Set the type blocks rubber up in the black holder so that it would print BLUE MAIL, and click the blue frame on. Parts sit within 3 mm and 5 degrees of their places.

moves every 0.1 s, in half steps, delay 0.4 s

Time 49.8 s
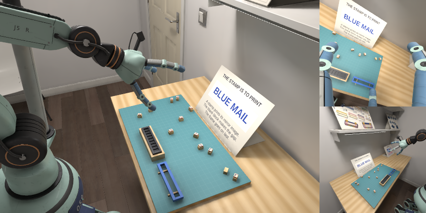C537 R498591401574562526532501405142t500418647i571541647m429541647e375527351

hold
B500502503
B499507511
B499515522
B498522532
B497527540
B496531546
B496532549
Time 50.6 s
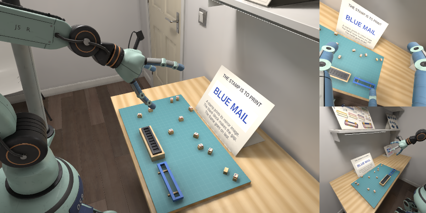C537 R497591404574562528535501406142t500418647i571541647m429541647e375527352

B496532549
B497530546
B497527541
B498522534
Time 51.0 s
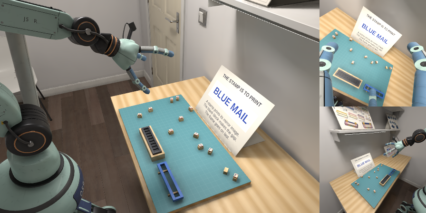C537 R489591428570562537546501411142t500418647i571541647m429541647e375527359

B498516524
B499509513
hold
hold
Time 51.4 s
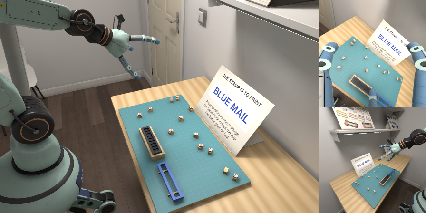C537 R478591451564562546557501418142t500418647i571541647m429541647e374527368

hold
hold
hold
Rt500511500i491495500m509495500
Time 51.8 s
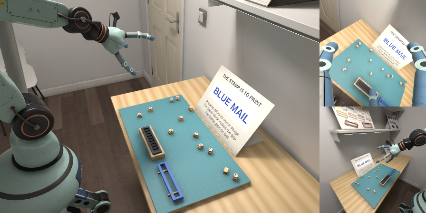C537 R474591457563562548560501420142t500418647i571541647m429541647e373527371

R502502501498498499500t500512500i490494500m510494500
R503506507492494498500t500511500i491495500m509495500
R505512510489490496500t500507499i491495499m509495499
R508518514483484494500t500506500i491495500m509495500
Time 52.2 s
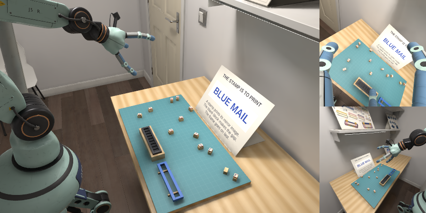C537 R474591457563562548560501420142t500418647i571541647m429541647e373527371

R510522518476480493500t500505500i491495500m509495500
R511528521473476491500t500506500i490494500m510494500
R512534523471470490500t500507500i490494500m510494500
R512534526469468489500t500508500i490494500m510494500
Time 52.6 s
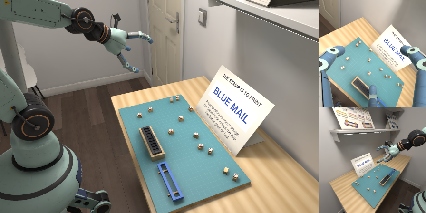C537 R475593458561563547565494424117t500433647i557533647m443533647e375526372

R513534524469468489500t500508500i490494500m510494500
R512536523469468489500t500508500i490494500m510494500
R510536522469468489500t500508500i490494500m510494500
R510536522469466489500t500508500i489494500m511494500
